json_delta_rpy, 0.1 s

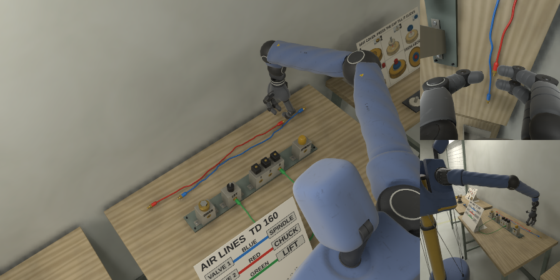R 866 -582 88, -14 0 -99, 99 9 -14, 23, tips 0 -23 158, 15 22 160, -15 22 160. Base. Camera -131 388 1675, 54 -31 -78, -60 -80 -9

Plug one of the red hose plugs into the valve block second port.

{"arm": {"position": {"x": 1.4, "y": -0.9, "z": -15.2}, "rotation": {"roll": -0.4, "pitch": 0.2, "yaw": -0.6}}}
